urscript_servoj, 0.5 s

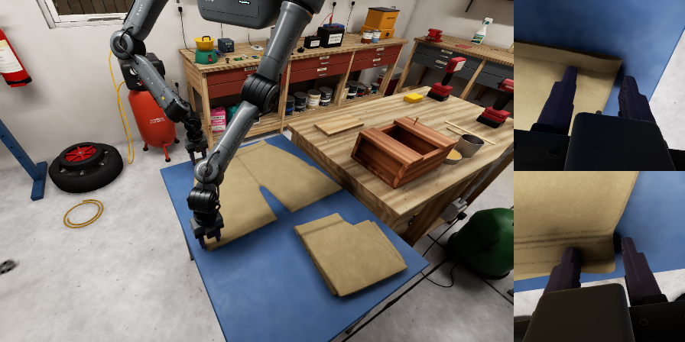R joints 37 28 -114 88 -33 -43 76, 182 -135 24, -1 0 -100, 88 -48 0, 44. L joints 23 -10 7 37 21 -57 41, 485 190 24, 0 0 -100, 88 -47 0, 44. Torso joints 700. Base. Camera 797 544 747, -65 -38 -66, -53 85 4
servoj([0.6435, 0.4848, -1.9849, 1.5286, -0.5834, -0.7480, 1.3202]) # right
rq_move(136) # right
servoj([0.3977, -0.1690, 0.1191, 0.6379, 0.3669, -0.9943, 0.7206]) # left
rq_move(135) # left
set_torso([0.700])
set_base([0.000, 0.000, 0.0000])

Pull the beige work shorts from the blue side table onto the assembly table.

servoj([0.6361, 0.4760, -1.9881, 1.5066, -0.5696, -0.7398, 1.3096]) # right
servoj([0.4296, -0.1620, 0.1306, 0.5608, 0.3428, -0.9510, 0.7423]) # left
set_base([0.000, 0.000, 0.0003])
